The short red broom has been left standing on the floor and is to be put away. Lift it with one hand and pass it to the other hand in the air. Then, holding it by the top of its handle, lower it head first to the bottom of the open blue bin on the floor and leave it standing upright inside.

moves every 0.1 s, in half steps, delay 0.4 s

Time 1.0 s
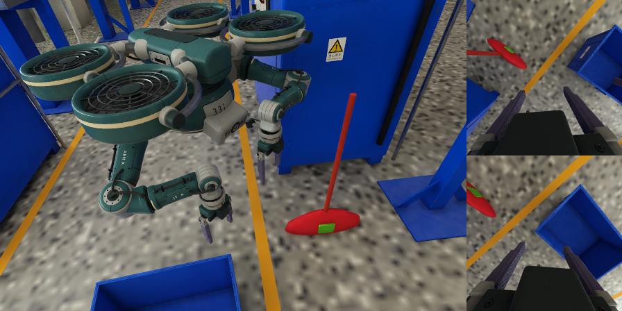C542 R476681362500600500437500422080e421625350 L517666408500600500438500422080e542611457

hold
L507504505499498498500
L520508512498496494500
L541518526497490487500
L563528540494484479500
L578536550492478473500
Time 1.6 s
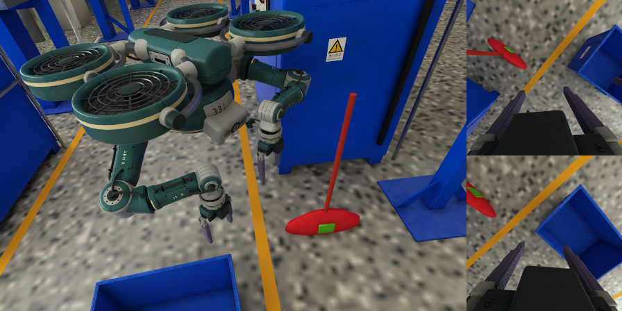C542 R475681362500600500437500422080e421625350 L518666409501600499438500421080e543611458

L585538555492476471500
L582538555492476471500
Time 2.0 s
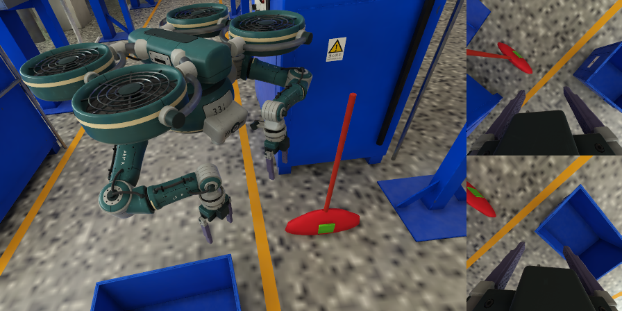C542 R475681362500600500437500422080e421625350 L529671416514599496447504415080e546613468

L570534549491476469500
L566532547491476469500e496512539
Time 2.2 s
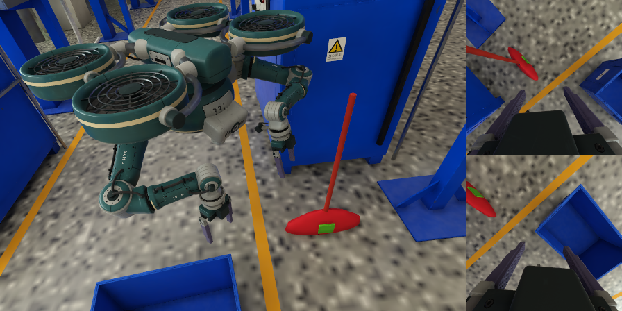C542 R476681362500600500437500422080e421625350 L538675422524597495455507411080e547615475

L563532547491476469500
L560532546491476469500
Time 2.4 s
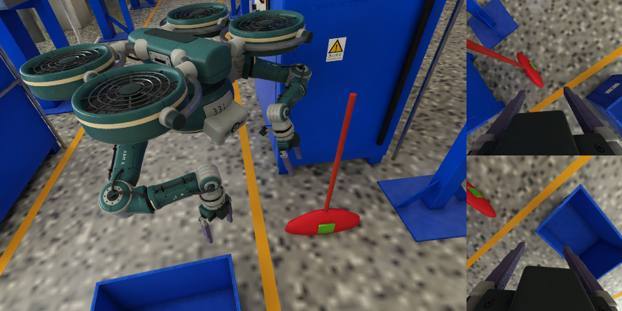C542 R476681362500600500437500422080e421625350 L546679427535594494464508407080e547616481

L555532546493476469500
L549528542492476471500
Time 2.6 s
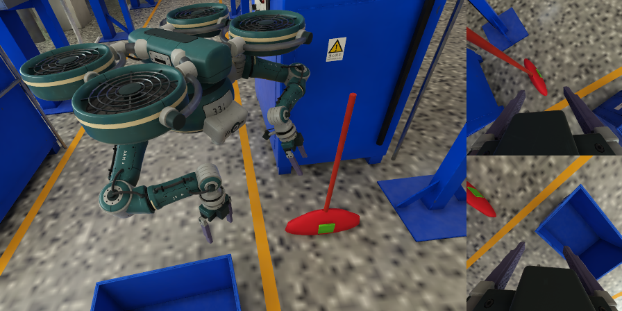C542 R475682362500600500437500422080e421625350 L552682432545589495473508404080e546618486

L548528541491476469500
L541526539492478471500
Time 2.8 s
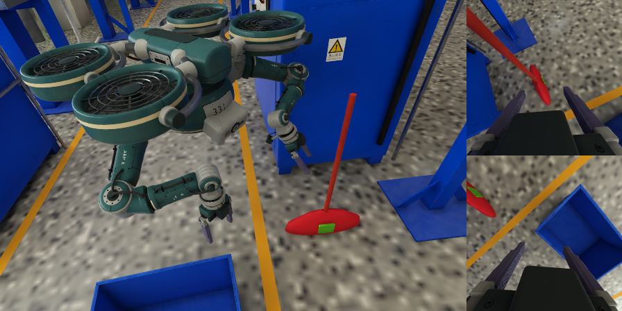C542 R476681362500600500437500422080e421625350 L559686437555583496482507402080e545620489

L531522532493482475500
L522516524495486481500
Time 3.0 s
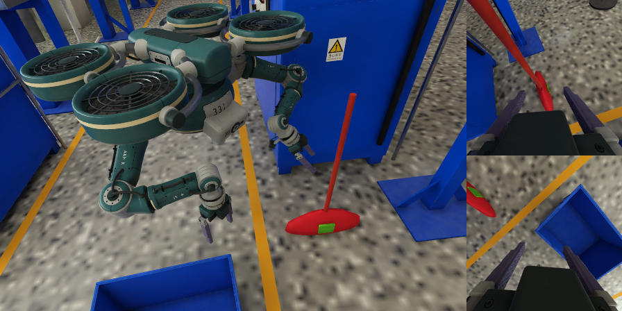C542 R475681362500600500437500422080e421625350 L564689441564577499491506401080e544622490

L514510514496490488500e497508493
L506504508498494494500
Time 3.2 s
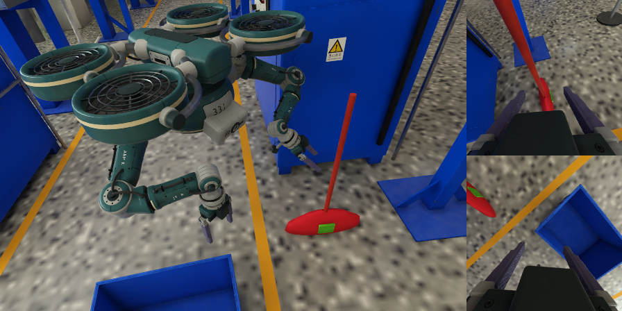C542 R475681362500600500437500422080e421625350 L569692446573568503502503400080e543625491

L503502503
hold
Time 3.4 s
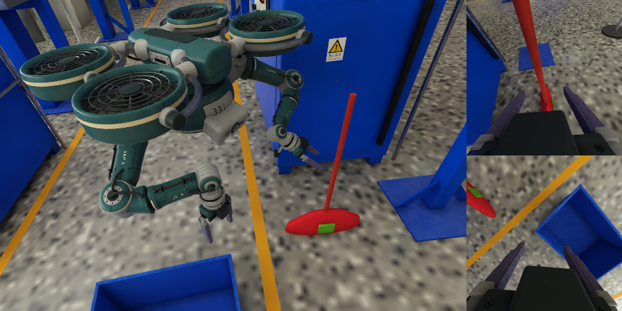C542 R475681362500600500437500422080e421625350 L571694448576565505505501400080e541628491

hold
hold
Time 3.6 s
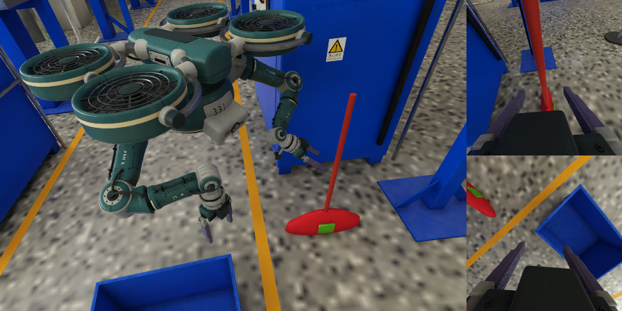C542 R475681362500600500437500422080e421625350 L572694449578563506508500400080e541628490

E493510
E477534
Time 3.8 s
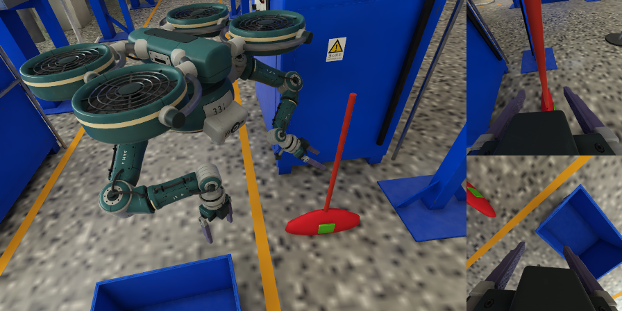C542 R475682362500600500437500422080e421625350 L572694449578563506508500400080e541628490

E455568
E434599
E422617
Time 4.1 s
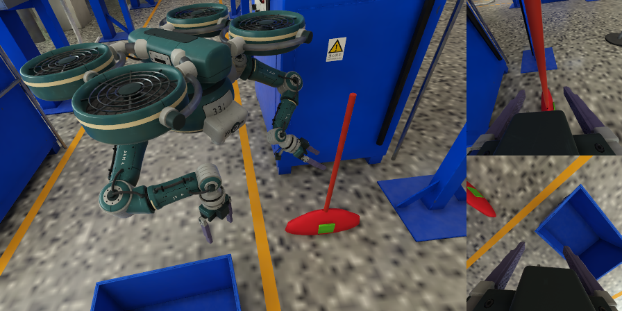C542 R475681362500600500437500422080e421625350 L572694449578563506508500400080e541628490

E421618
E433602
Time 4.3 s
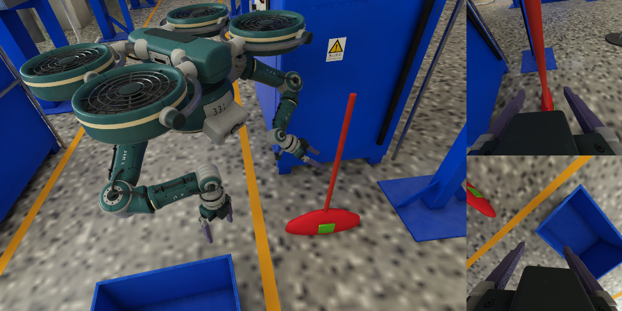C542 R475681362500600500437500422080e421625350 L572694449578563506508500400080e541628490

E454570
hold
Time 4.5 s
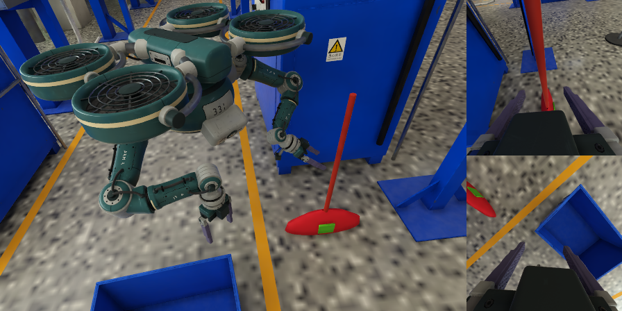C542 R475681362500600500437500422080e421625350 L572694449578563506508500400080e541628490

hold
hold
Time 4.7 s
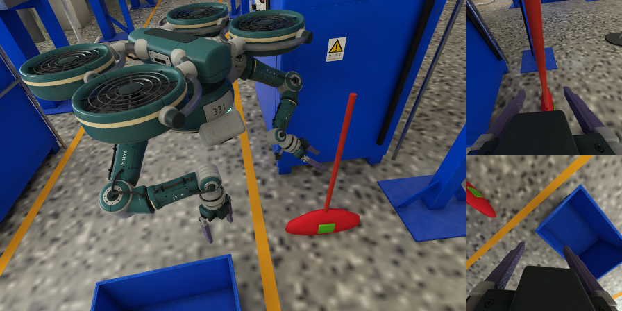C542 R475681362500600500437500422080e421625350 L572694449578563506508500400080e541628490

hold
hold
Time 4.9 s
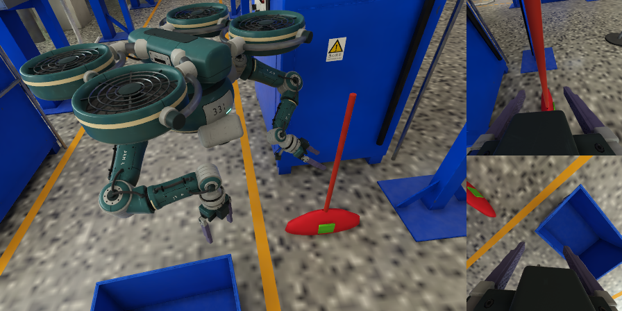C542 R475681362500600500437500422080e421625350 L572694449578563506508500400080e541628490

hold
L503500499
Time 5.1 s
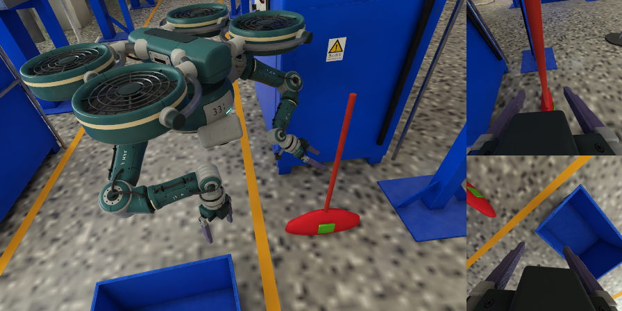C542 R475681362500600500437500422080e421625350 L572694449578563506508500400080e541628490

L515500500
L534500501500500500472
L559498505
L578498506
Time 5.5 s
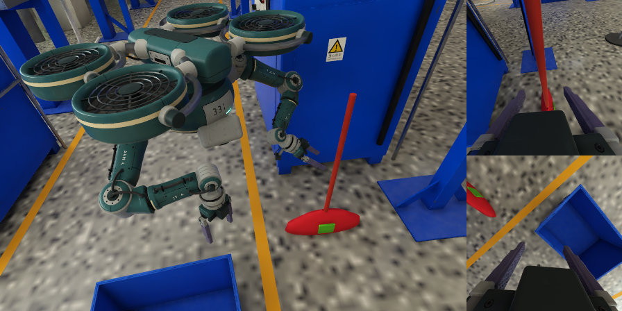C542 R475681362500600500437500422080e421625350 L572694449578563506508500400080e541628490

L578500506
L565498505
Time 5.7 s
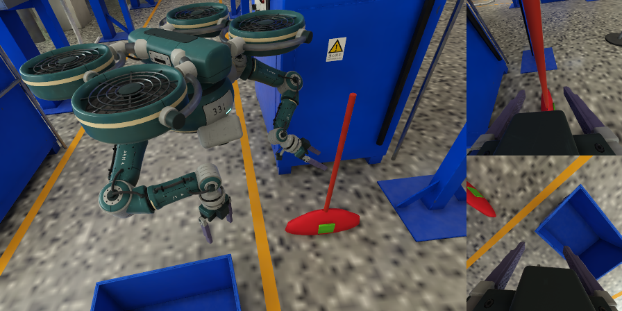C542 R475681362500600500437500422080e421625350 L575694449578563506508500400080e542627491

L544498503
L527500503
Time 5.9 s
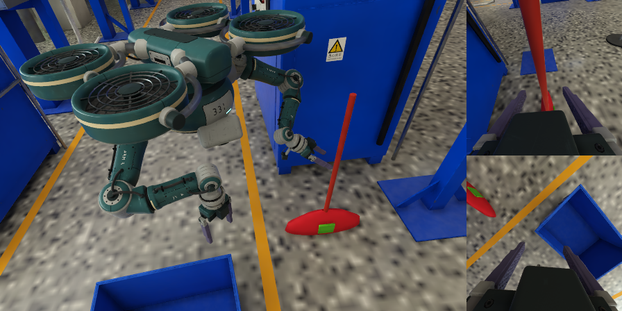C542 R475681362500600500437500422080e421625350 L583694450578563507508500400067e542626492

L513500501
hold
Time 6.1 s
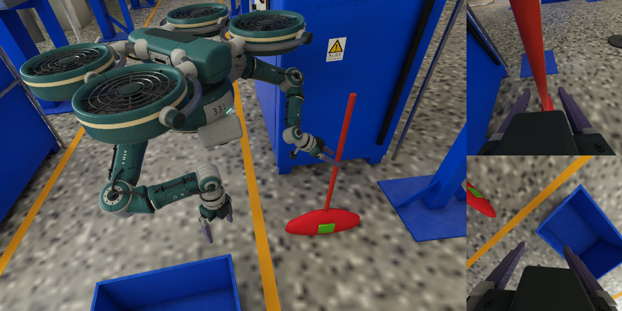C542 R476681362500600500437500422080e421625350 L590694450578563507508500400052e543625492

hold
L500500500500500500460
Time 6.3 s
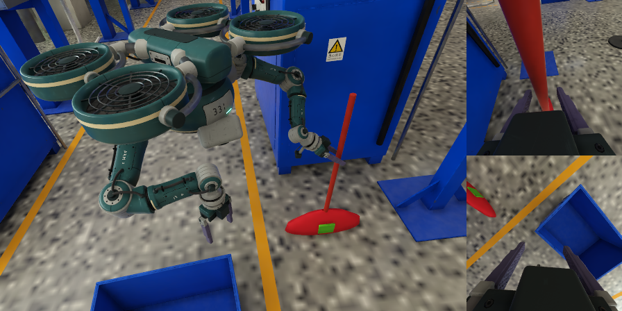C542 R475681362500600500437500422080e421625350 L593694451578563507508500400052e543624492

L500500500500500500460
L500500500500500500460
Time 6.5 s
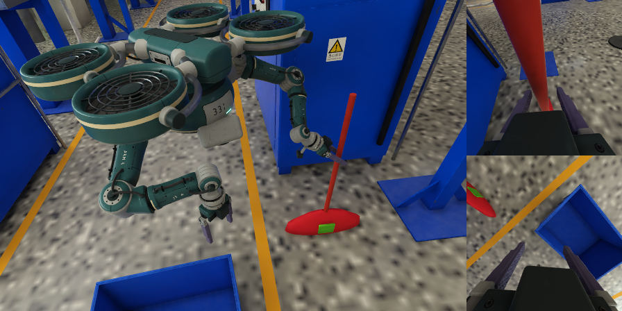C542 R475681362500600500437500422080e421625350 L594694451578563506508500400052e543624492

hold
L500500500500500500460
L500500500500500500463
hold
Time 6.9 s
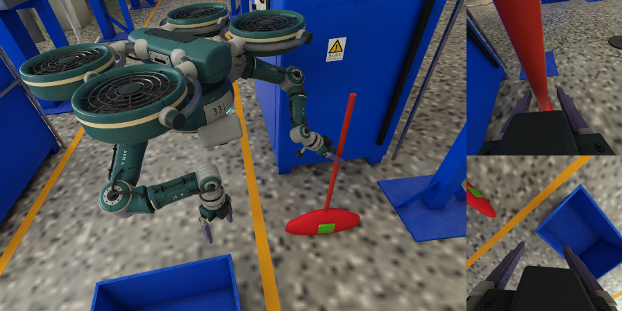C542 R475681362500600500437500422080e421625350 L594694451578563506508500400050e543624492

hold
hold
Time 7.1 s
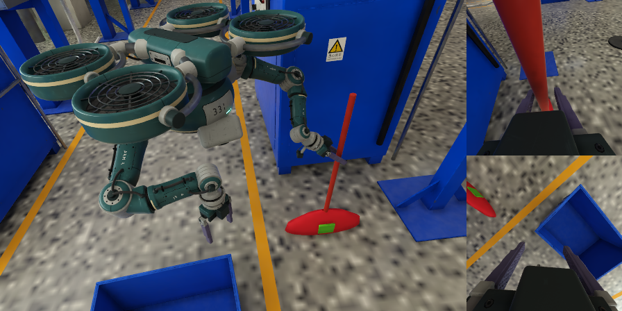C542 R475681362500600500437500422080e421625350 L594694451578563506508500400032e543624492

hold
R500498500 L500498500
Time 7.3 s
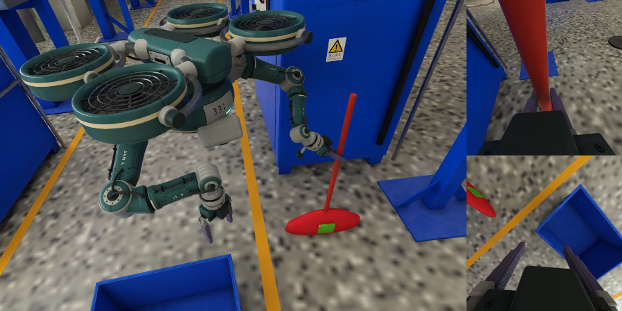C542 R475681362500600500437500422080e421625350 L594694451578563506508500400020e543624492

R500490500e500490500 L500490500e502486496
R500476500e500476500 L500476500e502472496
R503464499e500464500 L501462498e502462496
R503456499e500458500 L502450501e502456501
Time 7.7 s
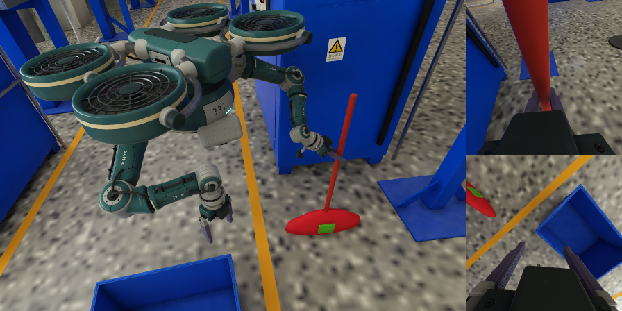C542 R475681362500600500437500422080e421625350 L594694451578563506508500400020e543624492

R502446501e501454498 L502440501e502450505
R500446500e501452498 L502442501499500497500e500452504
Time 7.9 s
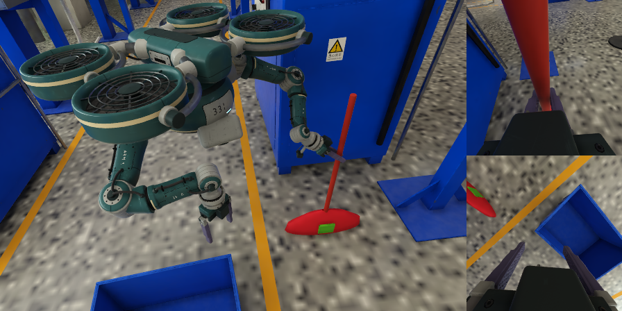C542 R475680362500600500437500422080e421623350 L593693451578563506508500400020e543621492

R502452501e500454500 L501450498e500456500
R503458499e500456500 L501454498e501456498
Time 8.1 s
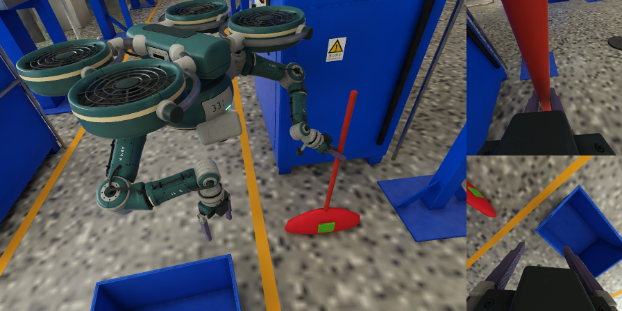C542 R475676362500600500437500422080e421619350 L593689451577563506508500400020e543617492

R503458499e500456500 L500456500e500456500
R500456500e500456500 L502454501e500456500
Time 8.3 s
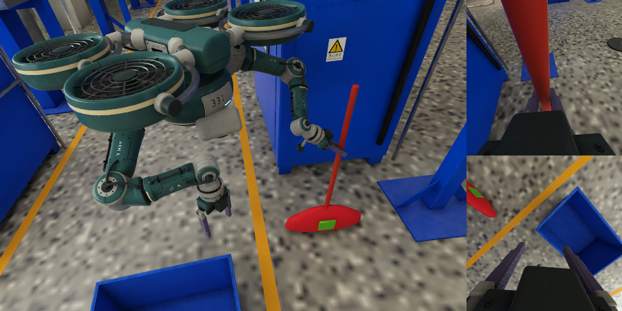C542 R475670362500600500438500422080e422614349 L593683451577563506508501400020e544612492

R500454500e500456500 L502452501e500456500
R500458500e500458500 L503456499e501458498
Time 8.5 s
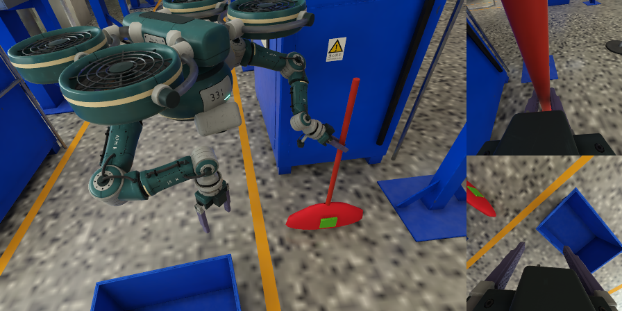C542 R475665362500600500438500422080e422609349 L593678451578562506508500400020e544607492

R502458501e500458500 L501456498e500458500
R502460501e500458500 L500456500e500458500
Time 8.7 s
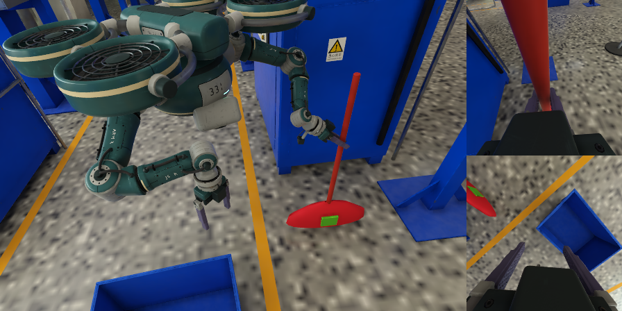C542 R475661362500600500437500422080e422604349 L593674451578563506508500400020e544602492

R502458501e500458500 L500456500e500458500
R503460499e500458500 L502458501e500460500
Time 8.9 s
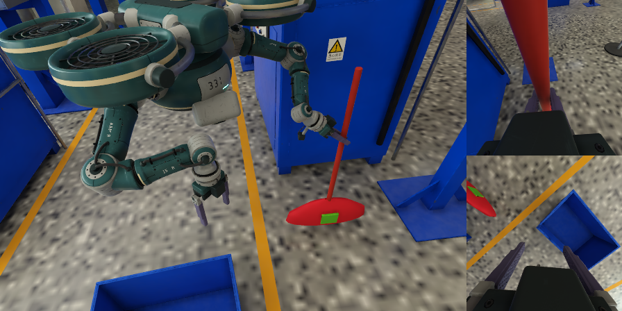C542 R475656362500600500437500422080e421600349 L594669451578562506508500400020e544598492

R503458499e500458500 L501456498e500458500
R500458500e500458500 L500456500e500456500
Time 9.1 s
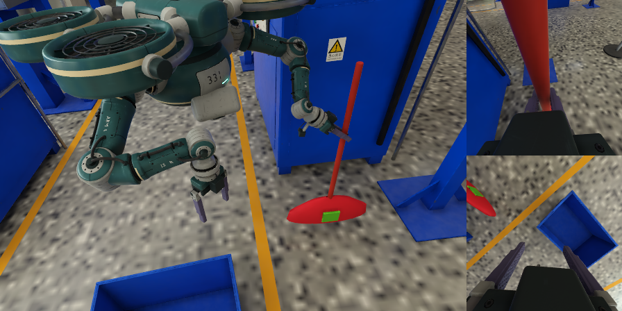C542 R475652362500600500437500422080e422596349 L594664451578562506508500400020e544594492

R500458500e499458502 L500456500e500456500
R500464500e499458502 L502462501e499460497
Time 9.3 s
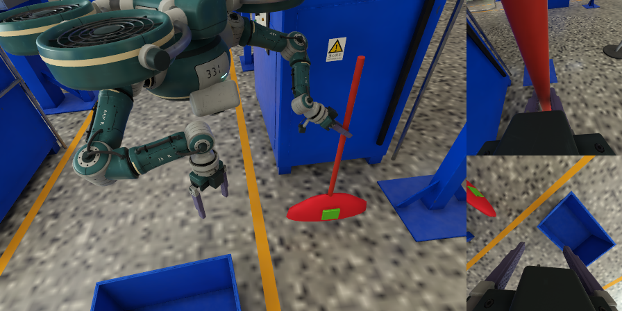C542 R475647362500600500437500422080e422591349 L593660451578562506508500400020e544590492

R502474501e499464502 L502472501e498468495
R502488501 L500484500
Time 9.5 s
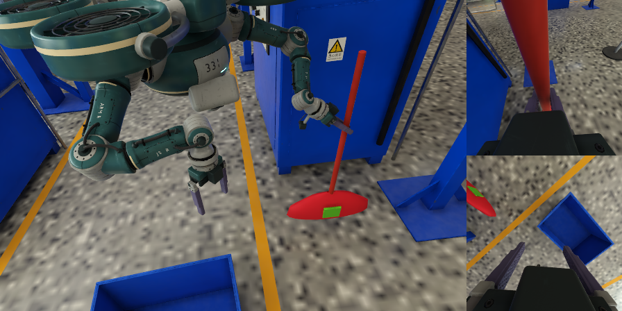C542 R476643362500600500437500422080e422587349 L593656451578562506508500400020e544585492

hold
hold
